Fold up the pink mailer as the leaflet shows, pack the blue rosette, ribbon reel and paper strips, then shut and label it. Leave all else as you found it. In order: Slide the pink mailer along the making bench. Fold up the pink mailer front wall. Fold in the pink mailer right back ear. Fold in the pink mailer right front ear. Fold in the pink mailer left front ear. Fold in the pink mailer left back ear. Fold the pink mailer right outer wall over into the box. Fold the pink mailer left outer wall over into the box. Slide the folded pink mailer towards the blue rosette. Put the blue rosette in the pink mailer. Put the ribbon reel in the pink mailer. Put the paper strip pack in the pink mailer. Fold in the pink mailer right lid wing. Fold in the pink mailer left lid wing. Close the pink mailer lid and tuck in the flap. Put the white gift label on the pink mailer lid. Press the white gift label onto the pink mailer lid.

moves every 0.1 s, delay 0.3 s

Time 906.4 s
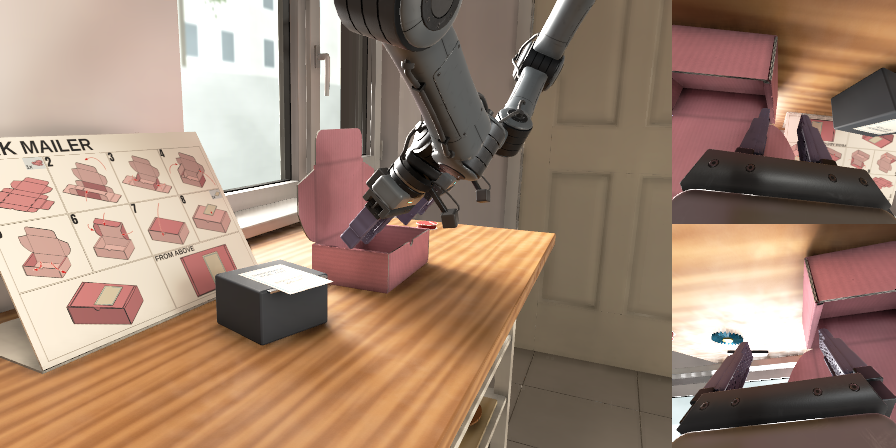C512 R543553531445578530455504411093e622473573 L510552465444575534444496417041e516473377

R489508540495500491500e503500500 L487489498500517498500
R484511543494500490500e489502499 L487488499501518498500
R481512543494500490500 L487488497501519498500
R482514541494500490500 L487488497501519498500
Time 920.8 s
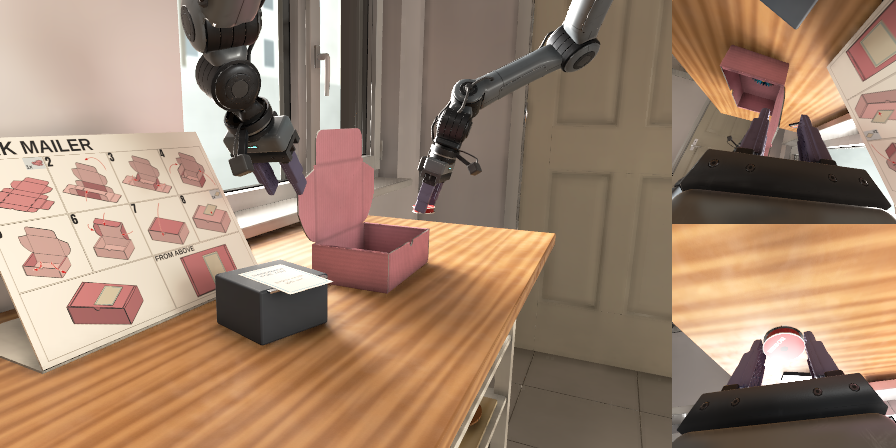C512 R557558574473595515453500412055e645461582 L483531464530575560408507538041e497437369

R486492450
R485492451e474522481
R484492451e471522477
R482494452
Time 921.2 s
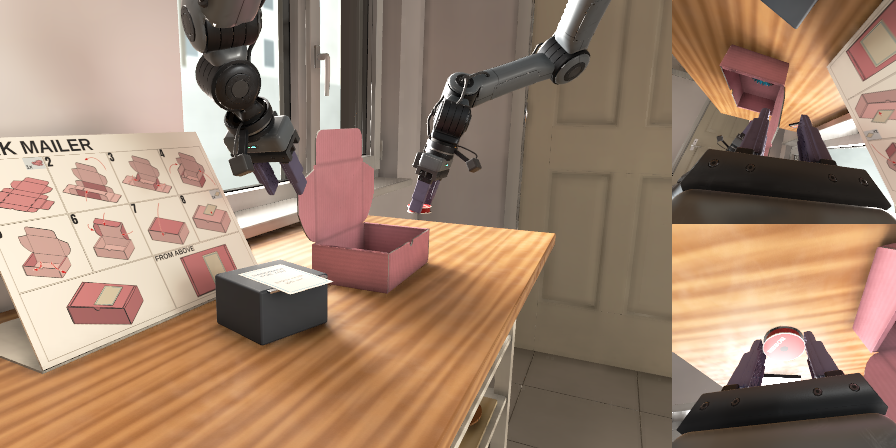C512 R551555552473595515453500412055e637469577 L483531464530575559408507538041e497437369

R479498452
R477500453
R476500454e467518463
R477508459e468509473
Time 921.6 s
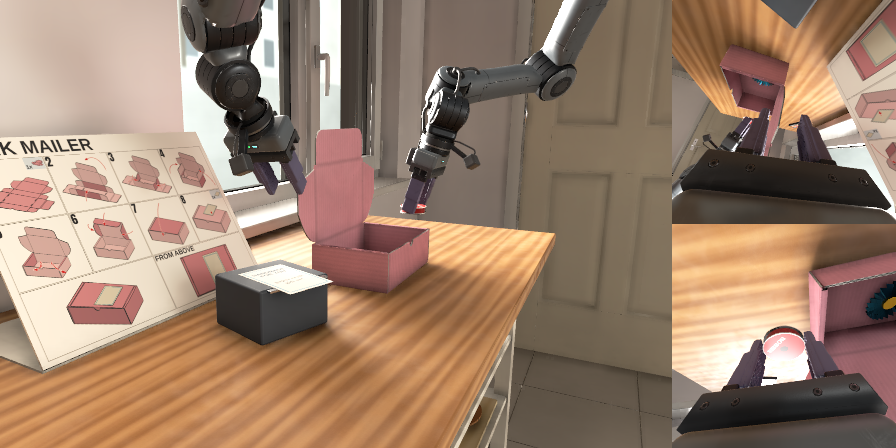C512 R544551530472595514453500412055e625479567 L483531464530575560408507538041e497437369

R479522468e471499486
R484533481e476493497
R490539495e481491503
R495537503e488493504
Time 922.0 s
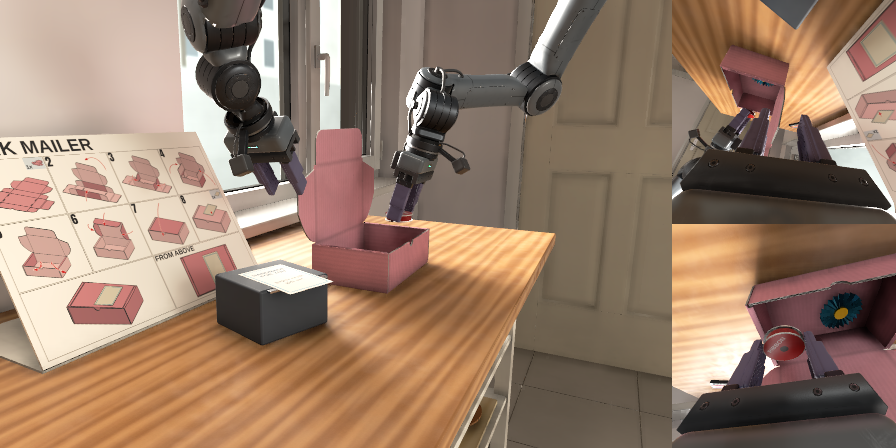C512 R533553510473595514453500412055e611486552 L483531464530575559408507538041e497437369

R498530504e492496502
R500519502
R500508501
hold
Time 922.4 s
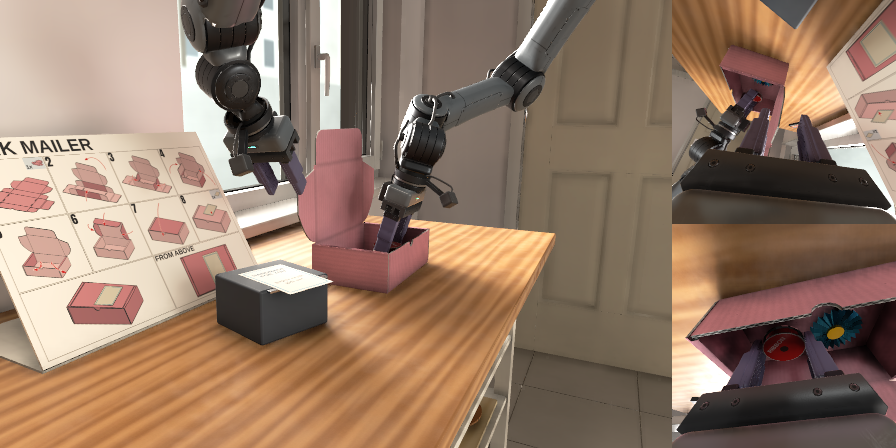C512 R528568505473595515453501412055e602484551 L483531464530575560408507538041e497437369

hold
hold
R500500500500500500512
hold
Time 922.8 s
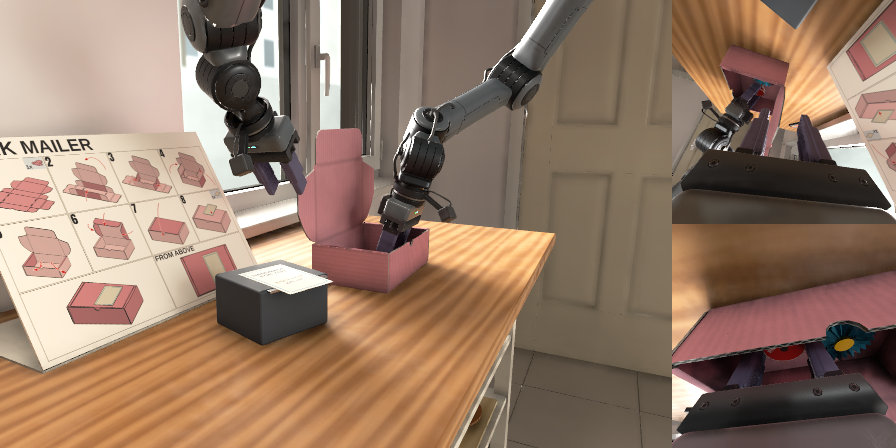C512 R528573506473595514453500412055e601483551 L483531464530575560408507538041e497437369

hold
hold
hold
hold
R502488499
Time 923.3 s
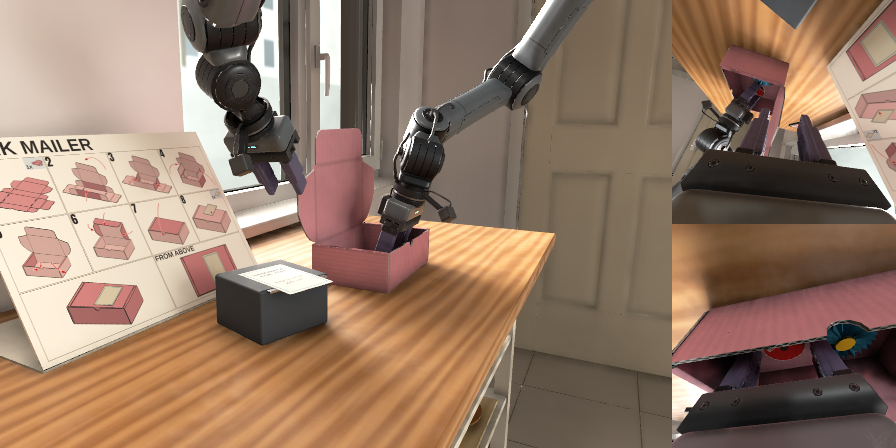C512 R528573506473595514453500412067e601483552 L483531464530575560408507538041e497437369

R504468497
R508456501500499500500e516504503
R512455510500496500500e520504504
R516466523500492500500e523499514
R521482536500489499500e526488530
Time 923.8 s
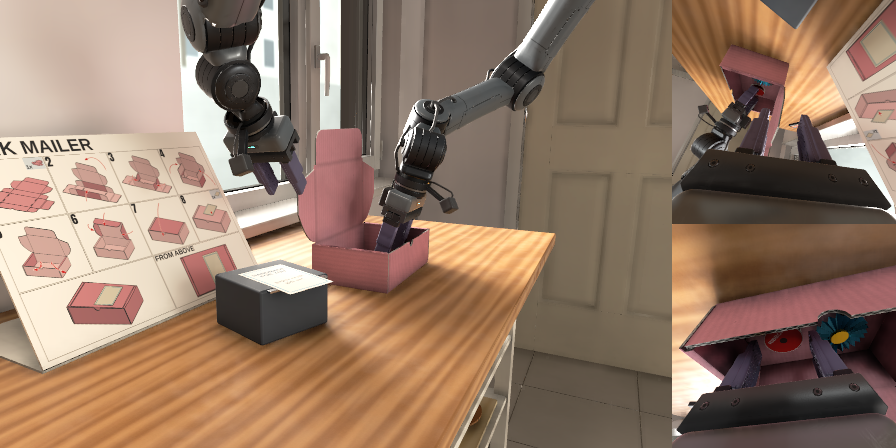C512 R529566505473595514453500412067e604484552 L483531464530575560408507538041e497437369

R524493544501487499500e528478541
R523497545501487500500e531472543
R520497545500486500500
R515496546499485500500
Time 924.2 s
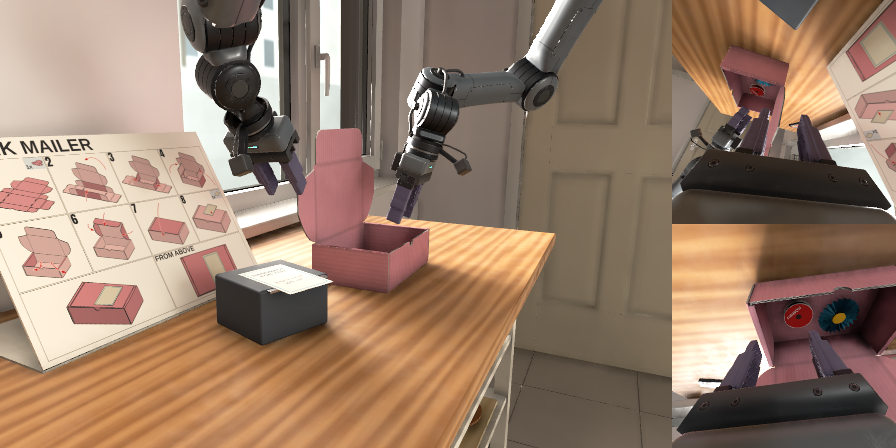C512 R536552514471595511463499407067e614483559 L483531464530575560408507538041e497437369

R503493546500484500500
R488488543500484500500
R476485540500484500500
R471485538500485500500
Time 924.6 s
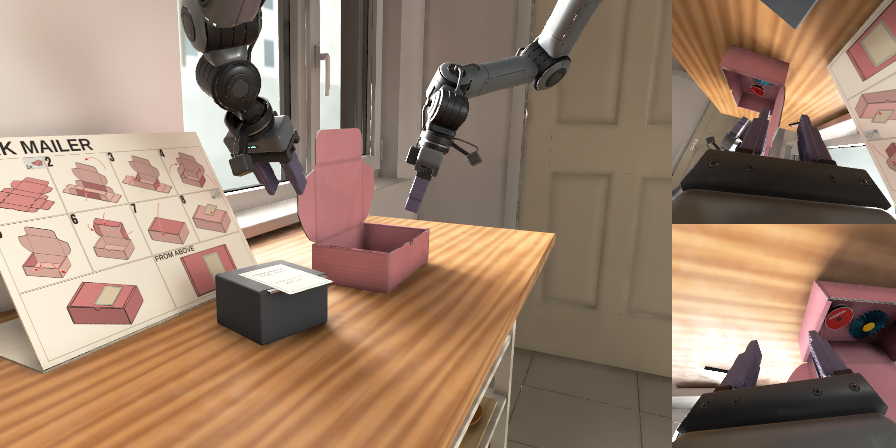C512 R545550535469595505484500401067e627470576 L483531464530575560408507538041e497437369

R471485537500485500500
R470484537500485500500
R470484537500485500500
R470484536500485500500
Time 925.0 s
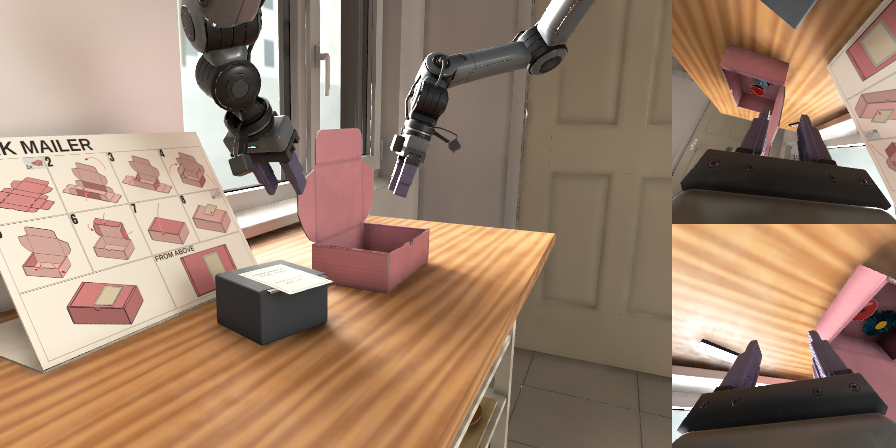C512 R538545551469595498506500400067e625461583 L483531464530575560408507538041e497437369

R470485537500485500500e468483502
R470485537500485500500
R470484537501485500500
R471485537501485500500
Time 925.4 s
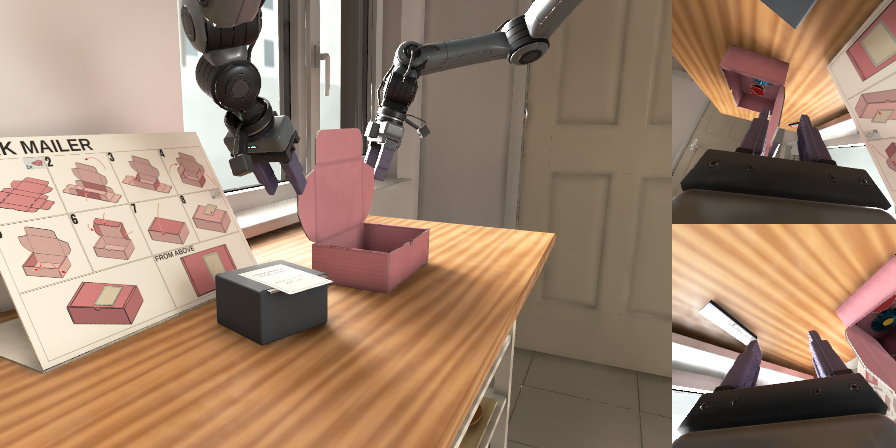C512 R523537569470595490532500405067e615456585 L483531464530575560408507538041e497437369

R475487532500487499500
R482490524500491499500e462480487
R487494518501494500500e469480490
R489496516501494500500e468481485
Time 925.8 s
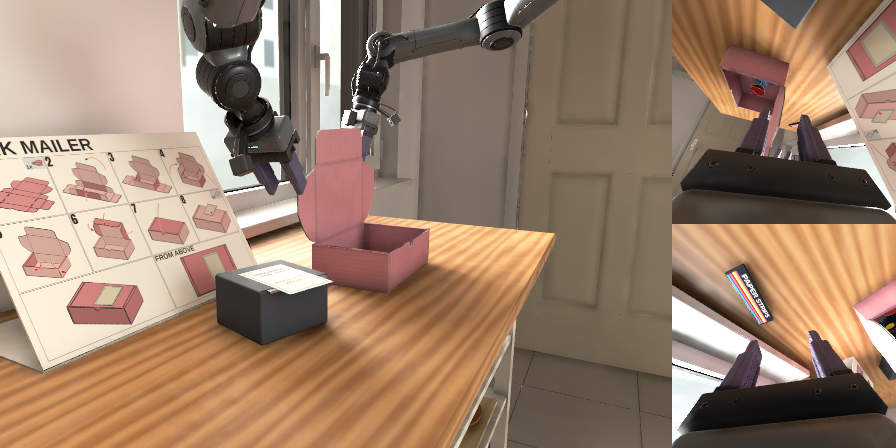C512 R510531585474595483553500415067e598447583 L483531464530575560408507538041e497437369

R488494516500494500500e459483472
R491494511500496500500
R496496506501499500500
hold
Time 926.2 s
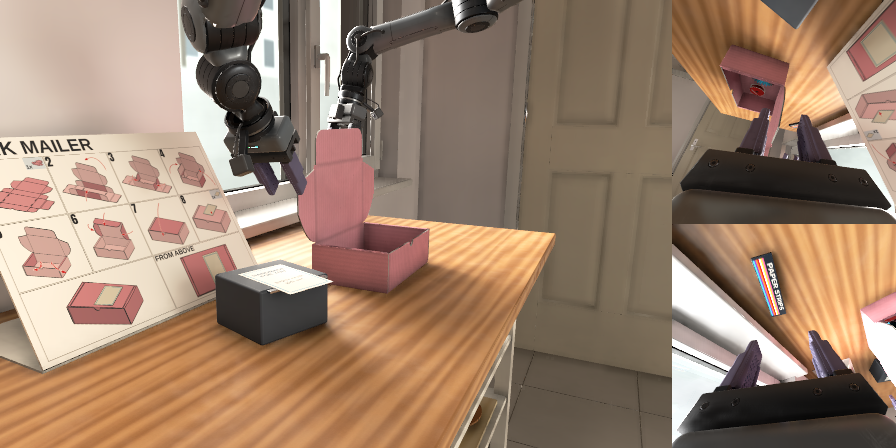C512 R503527594476595480563499422067e582438577 L484531464530575560408507538041e497437369

R501501501
hold
R500502500
R500504500e502504502 Le500501498
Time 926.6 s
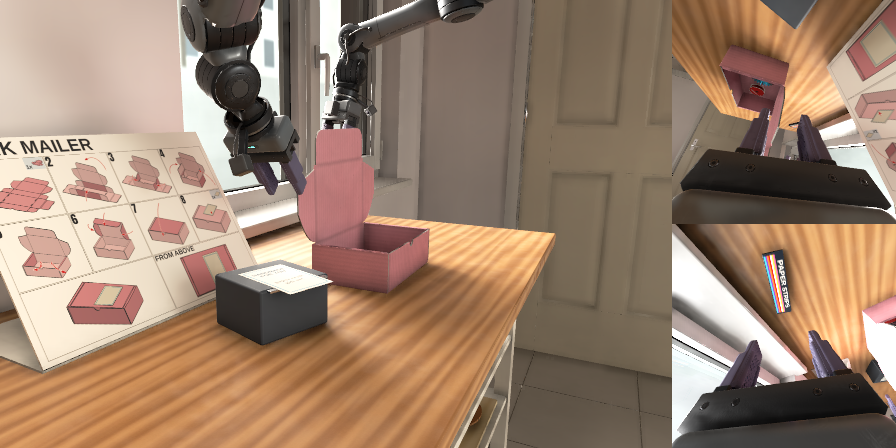C512 R501525597477595480566500425067e573435570 L483531464530575560408507538041e497437369

R500506500e503506502 L500499500
R501508500e502509502 Le501504496
R500510500e501511500 Le501506496
R500514500e500514500 Le501508495
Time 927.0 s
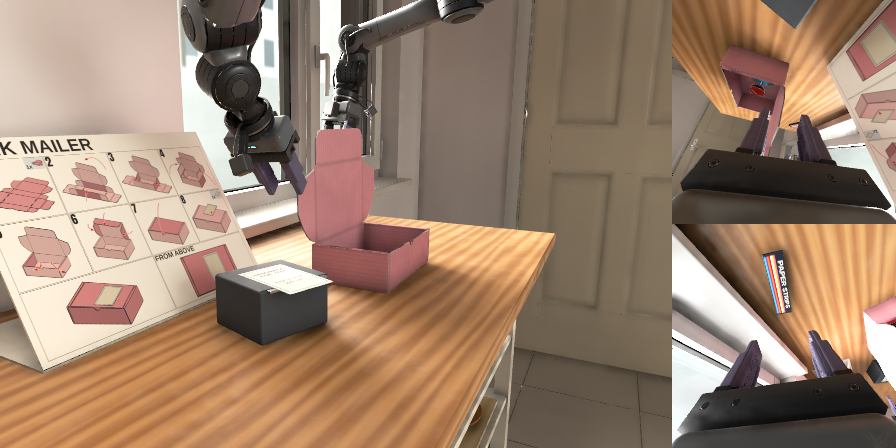C512 R501526597477595480566500425067e573436570 L483531464530575560408507538041e497437369

R500515500e500515500 Le501508494
R500516500e500517500 Le501510494
R500518501e500519500 Le501511494
R500520500e500520500 Le501511494
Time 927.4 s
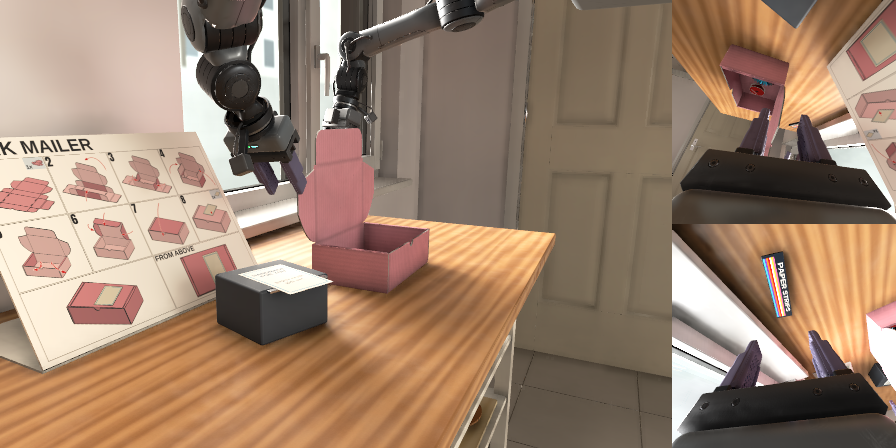C512 R501531597477595480566500425067e573441570 L483531464530575560408507538041e497440367

R500520500e501520500 Le502512494
R500521500e500521500 Le502513494
R500522500e500522500 Le502513494
R500521500e500521500 Le502513495
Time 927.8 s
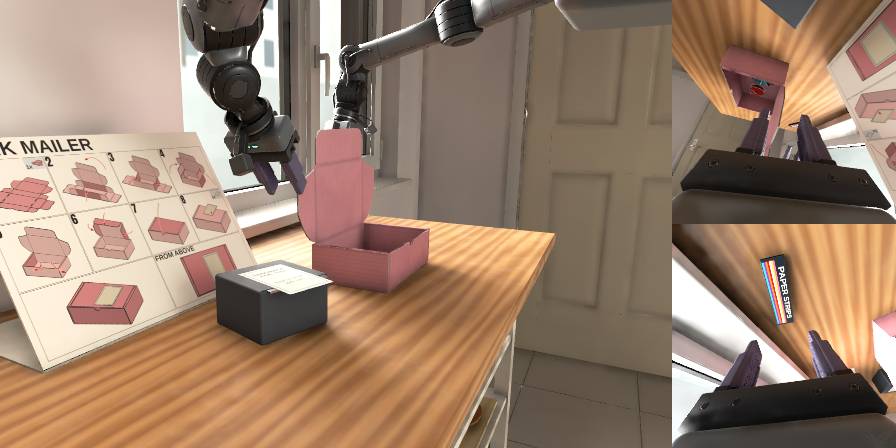C512 R501539597477595480566500425067e573449570 L483531464530575560408507538041e498444364

R499520500e500520500 Le502513495
R499519501e501520500 Le502513496
R500519500e501519500 Le502513496
R500517500e501517500 Le501511497
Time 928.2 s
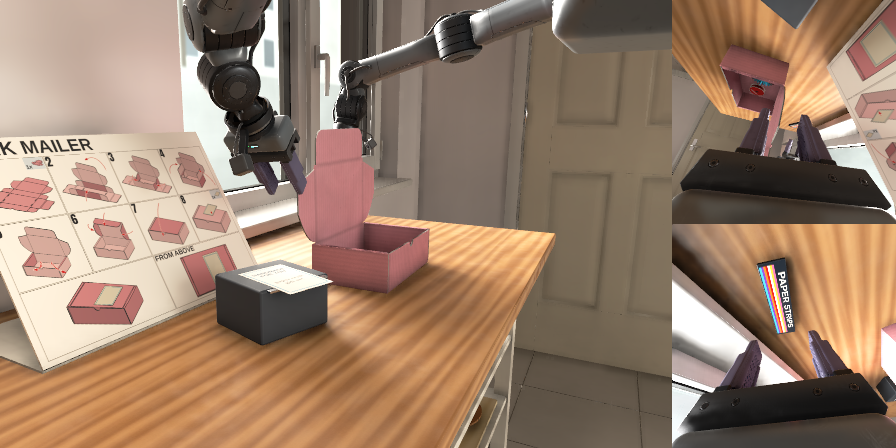C512 R501549597477595480566500425067e573459570 L483531464530575560408507538041e498450362

R500515500e500516500 Le501510497
R500513500e500514500 L500501500e501509498
R500511500e500511500 Le501508498
R500509500e500508500 L500501500
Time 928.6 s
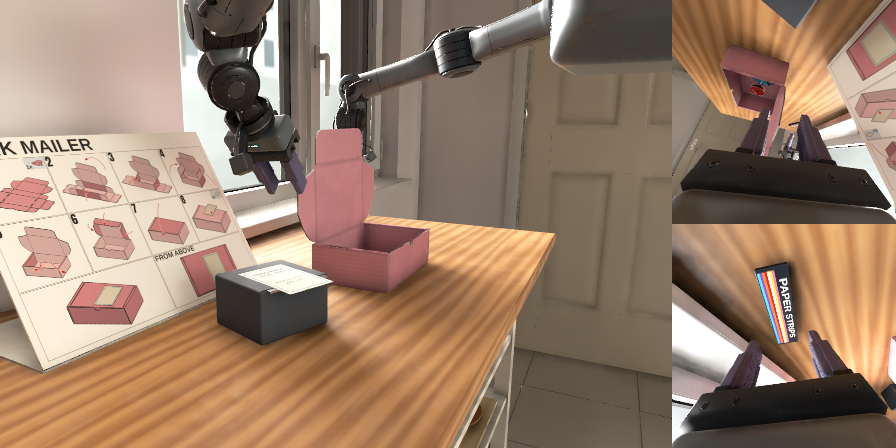C512 R501557597477595480566500424067e573467570 L483531464530575560408507538041e499456360

R500507500e500506500
Re500503499
hold
hold
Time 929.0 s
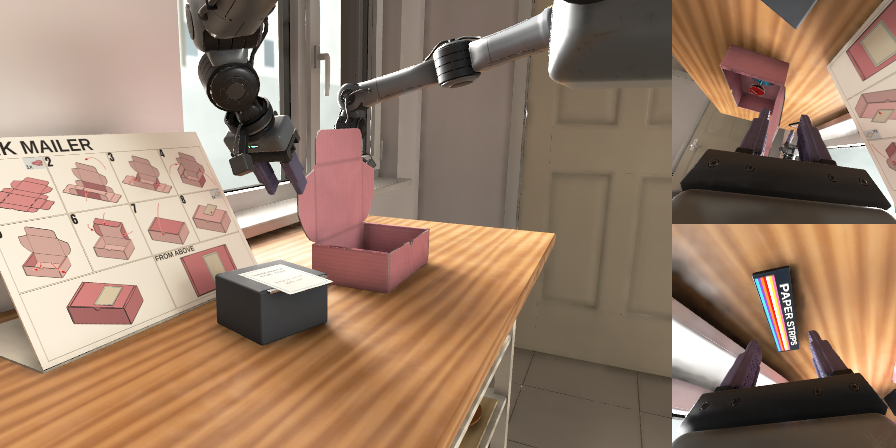C512 R501562597477595480566500425067e573472570 L483531464530575560408507538041e499459359

hold
R501515500500500500497
R501527500
R499527499
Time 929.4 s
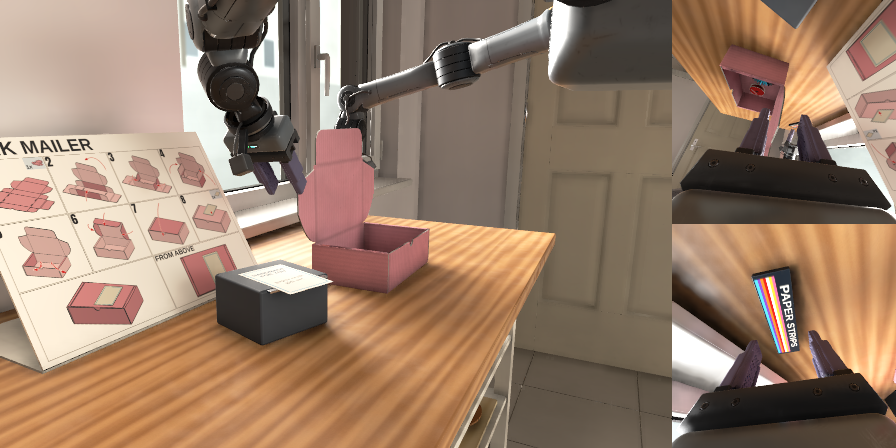C512 R501563597477595480566500425067e573473570 L483531464530575560408507538041e499460359

R499520501
R500511502
R500504501500501501497
hold
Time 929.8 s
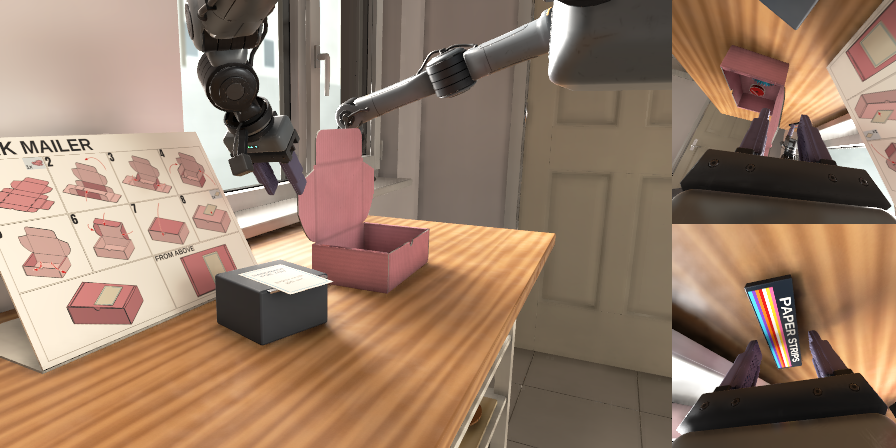C512 R501572597477595479566499425066e569477564 L483531464530575559408507538041e499460359

R500500501500500500497
hold
hold
hold
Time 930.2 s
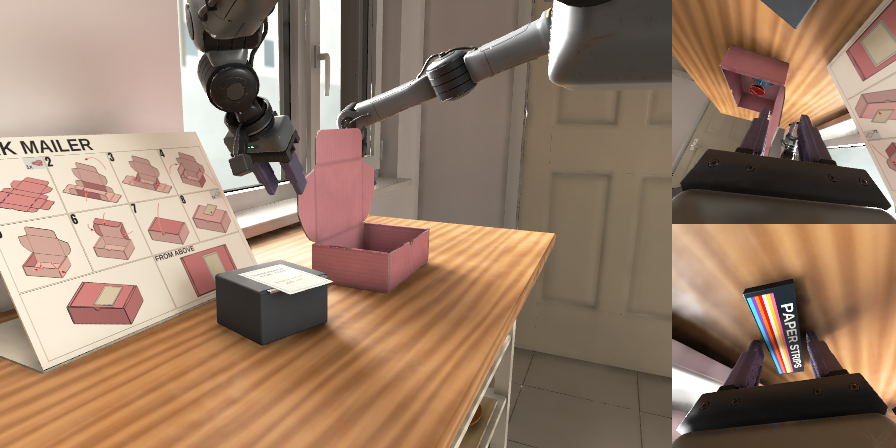C512 R501574597476595480565500424058e569479563 L483531464530575560408507538041e499460359

R500500500500500500497
R500500500500500500496
R500500500500500500497
hold
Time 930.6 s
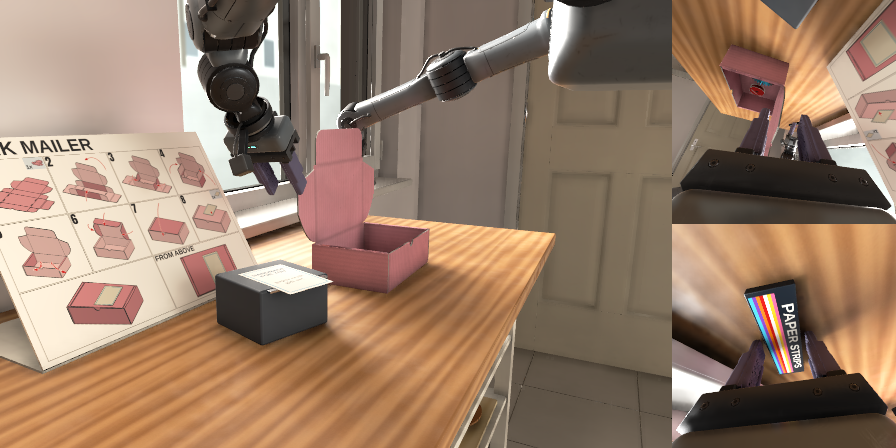C512 R501574597477595479565500424055e569479563 L483531464530575560408507538041e499460359

R500500500500500500497
hold
R500500500500500500497
hold
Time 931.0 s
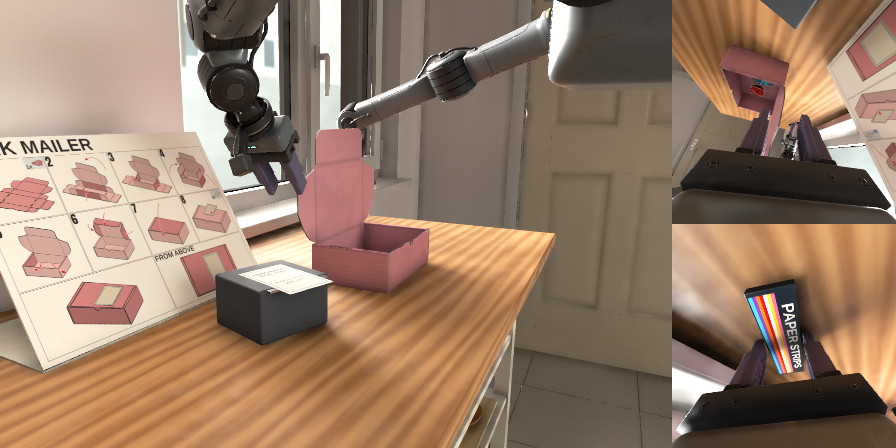C512 R501574597477595479565500424049e569479563 L483531464530575560408507538041e499460359

R500500500500500500497
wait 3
R502496499e505495509
R504485496e518488526
R504475496500499500500e527484535
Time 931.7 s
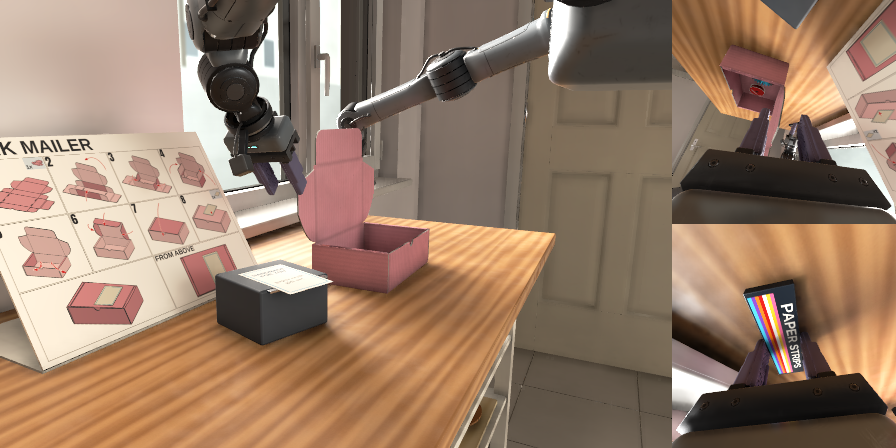C512 R501574597477595479565500424044e569479563 L483531464530575560408507538041e499460359

R505471496
R511479487500498500500
R519487478500497500500
R525491472500496500500
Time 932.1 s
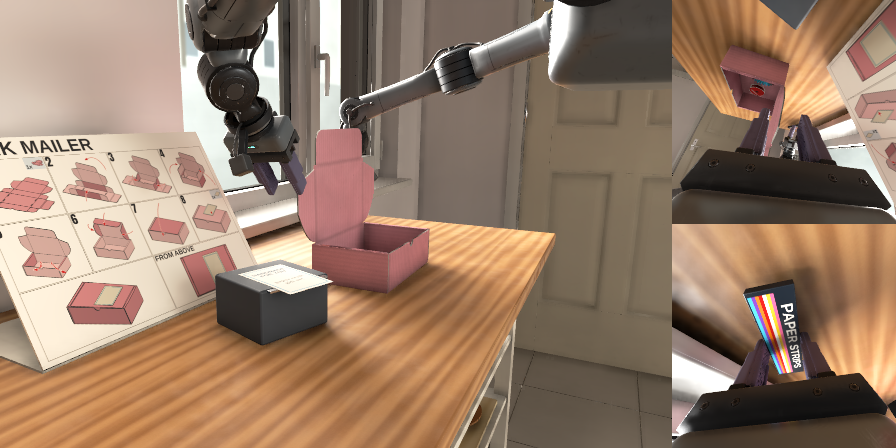C512 R502568596477595480566500425044e576475572 L483531464530575560408507538041e499460359

R530492467499495500500
R533491463499494500500
R535492461499494500500
R536492461499494500500e533496512
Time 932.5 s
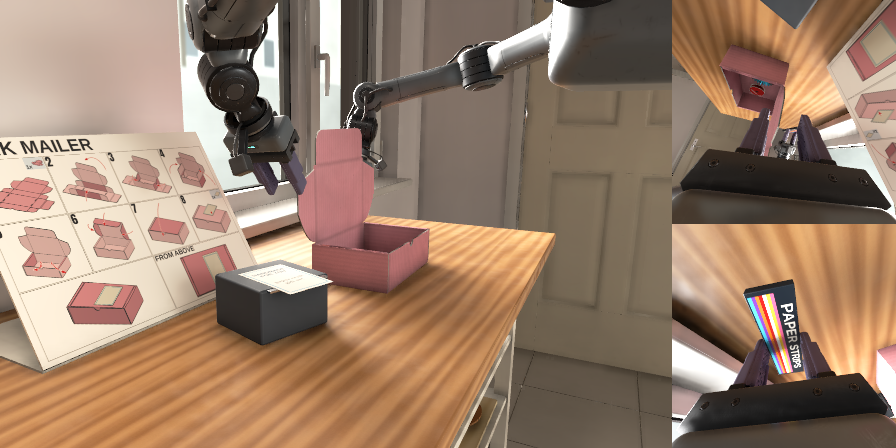C512 R509561588477595480569501427044e593473585 L483531464530575560408507538041e499460359

R537492463499494499500
R537491464499494500500
R538492464499493500500
R538492463499493500500
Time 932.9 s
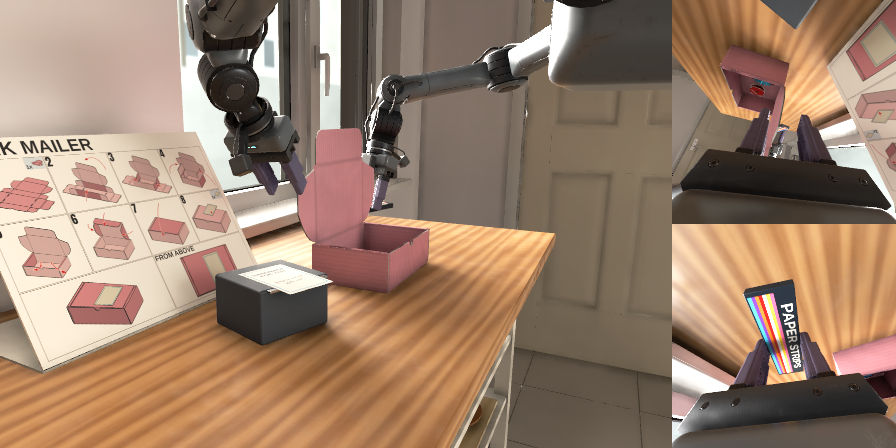C512 R525557572479595478574501433044e610473592 L483531464530575560408507538041e499460359

R533492460500494500500
R525493457500495499500
R510495453499496499500
R494497451499496500500
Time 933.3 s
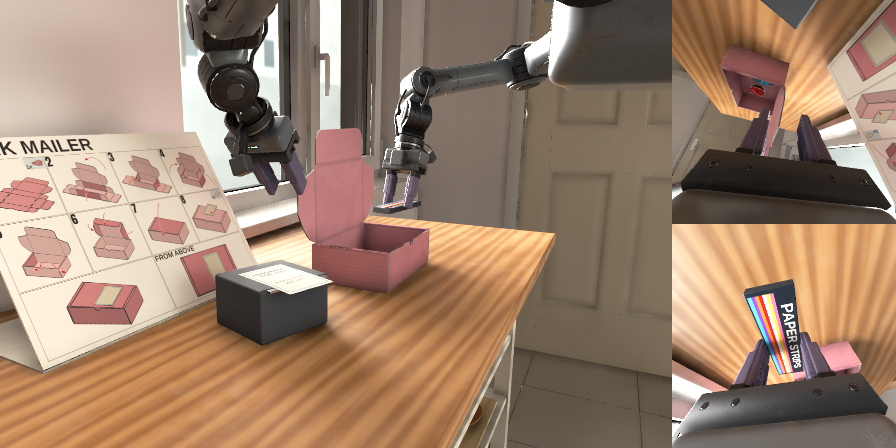C512 R541554556481595475580501440044e623472595 L483531464530575560408507538041e499460359

R483499452500496500500e459509490
R478499453500497500500e453508486
R475499455500497500500e452509482
R476500454e453510478
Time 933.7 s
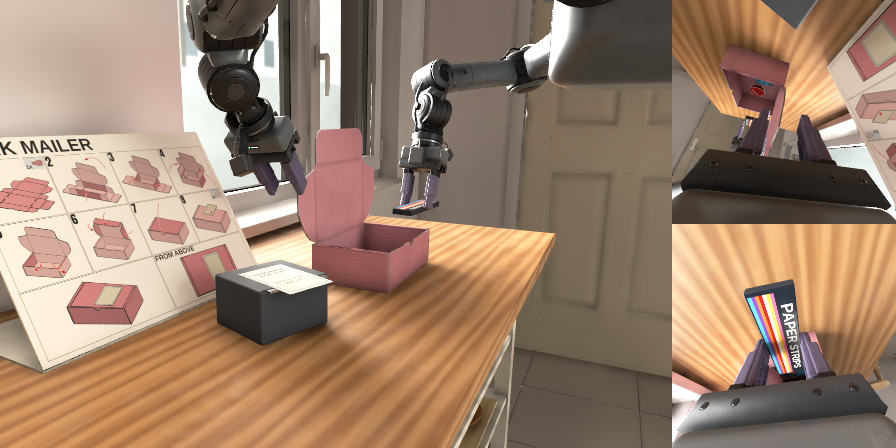C512 R547551536483595474584500446044e619474593 L483531464530575560408507538041e499460359

R476500454499498500500e454506476
R476501455499497500500e454496475
R476508459500497500500e458498473
R477517465e467507472
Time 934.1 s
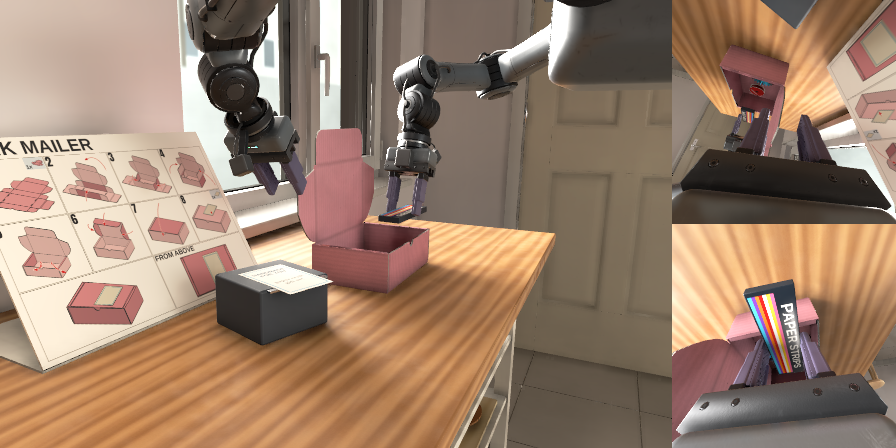C512 R536551515484595474586500449044e598478586 L483531464530575559408507538041e499460359

R483529480500499500500
R490536496
R496533503e506521494
R499525503
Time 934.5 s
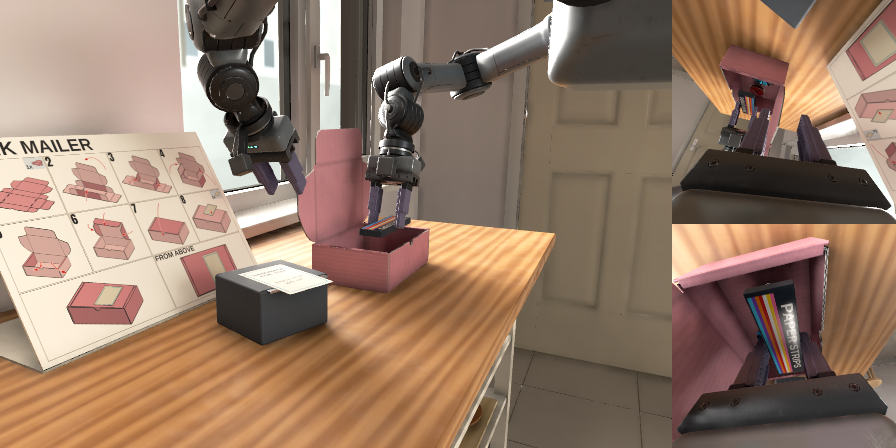C512 R526555497486595473588500453044e580479574 L483531464530575559408507538041e499460359

R500513501
R500504500
hold
hold
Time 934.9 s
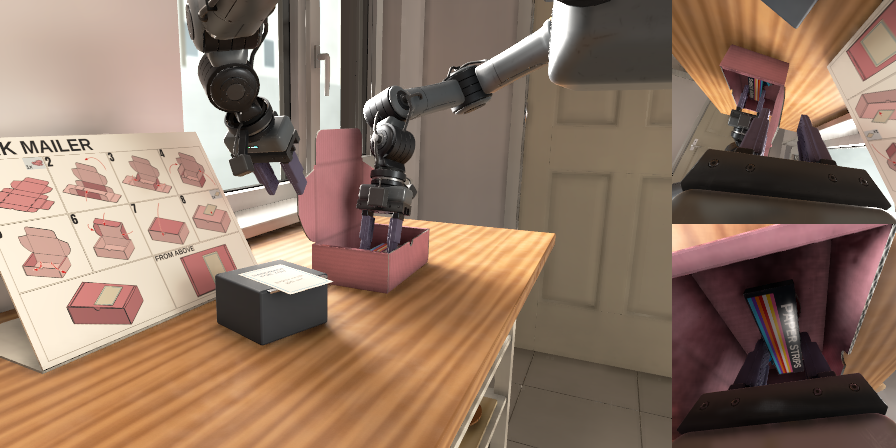C512 R523569496486595472588500453044e580487570 L483531464530575559408507538041e499460359

R500499500500500500514
hold
hold
R500500501
hold
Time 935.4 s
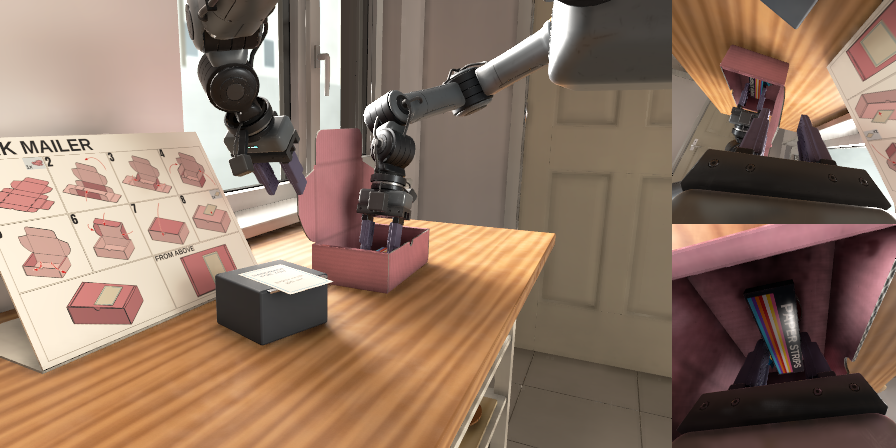C512 R523570496486595473588500453044e580488569 L483531464530575560408507538041e499460359

hold
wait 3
R500498500
R500495500e500495500 L500501500e500497501
R500492500e500491500 Le500494501
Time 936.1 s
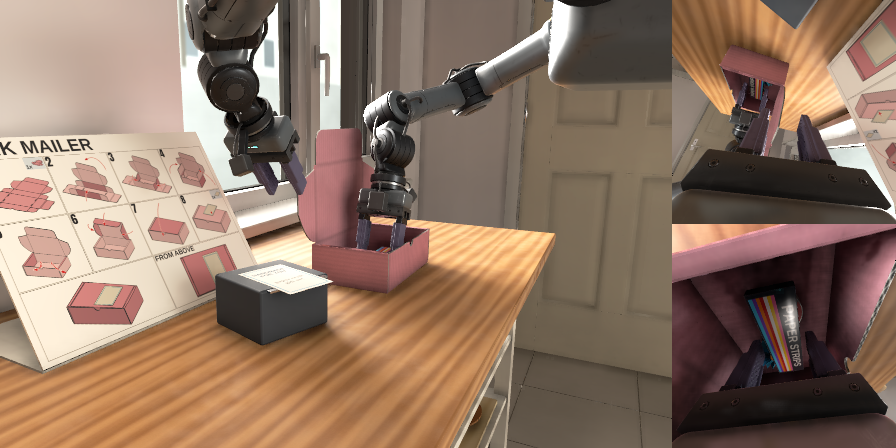C512 R523570496486595473588500453058e580488569 L483531464530575560408507538041e499460359

R500490500e500489500 Le499493502
R500488500e500488500 Le499492502
R500485500e500485500 Le499490502
R500483500e500483499 Le499489503
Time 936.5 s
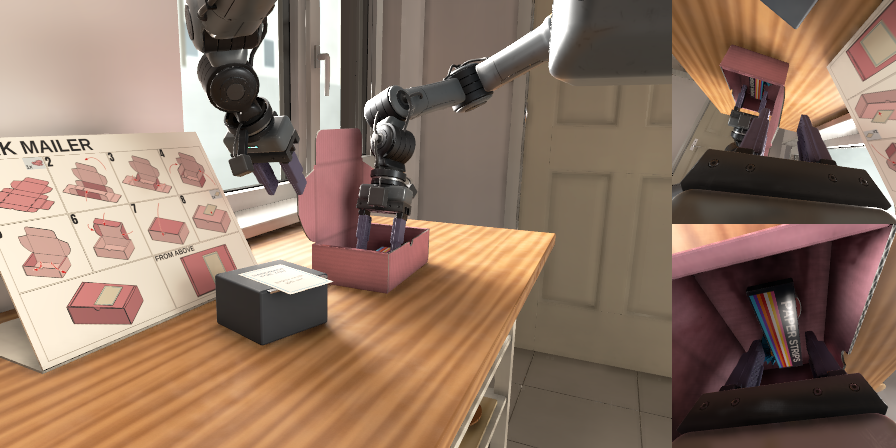C512 R523567496486595473588500453058e580485570 L483531464530575560408507538041e499458360

R500482500e500482499 Le499488504
R500481500e500481500 Le499487504
R500480500e500481500 Le499488504
R500479500e500480500 Le499488504
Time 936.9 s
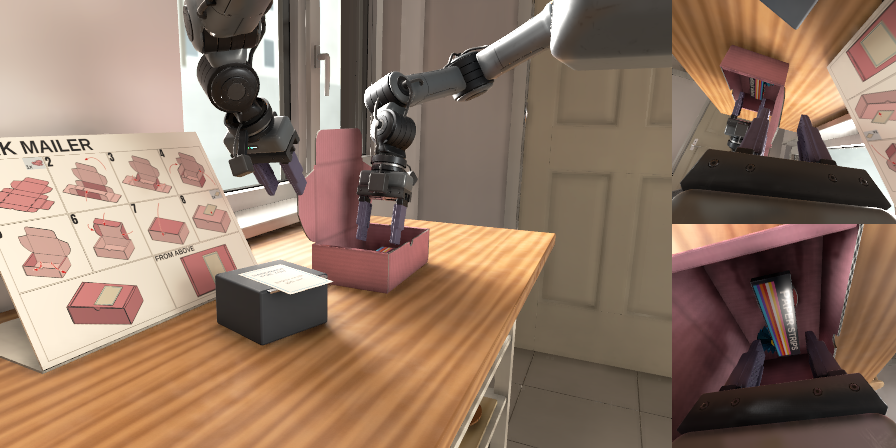C512 R523560496486595473588500453058e580479570 L483531464530574560408507538041e499454361

R500479500e500479500 Le499488505
R500479500e500479500 Le499487505
R500479500e500479500 Le499487505
R500480500e500480500 Le499488505
